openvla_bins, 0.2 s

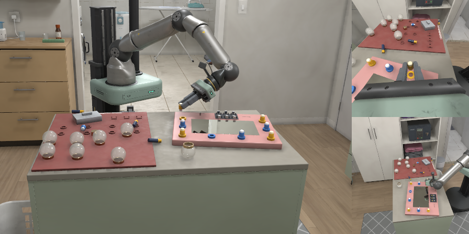R 28 -49 1483, -81 58 -9, -34 -34 88, 16. Base. Camera 563, 3 -94 -35

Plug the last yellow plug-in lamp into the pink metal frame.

134 137 133 126 122 131 0 128 128 128
